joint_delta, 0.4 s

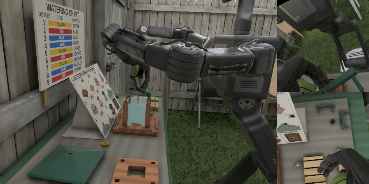R joints 119 63 -114 85 116 -86 61, 460 -329 1093, -42 61 -67, 61 -36 -70, 30, tips 15 24 125, 24 69 125, 6 69 125, -10 40 66, -21 39 60. L joints 88 38 -76 81 127 -107 -95, 432 167 1072, -1 -6 -100, 84 54 -4, 9, tips 15 -34 124, 24 -58 125, 6 -58 125, -10 -43 56, -22 -41 51. Torso joints 450. Base. Camera 382 971 1271, 7 -96 -26, -100 -8 4

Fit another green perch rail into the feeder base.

R430423509348621442522500t500500500i500500500r500500499l500500500 L500445522477522637653491t502481493i499509497m500509496r500500500l500500500 T501 B500500500
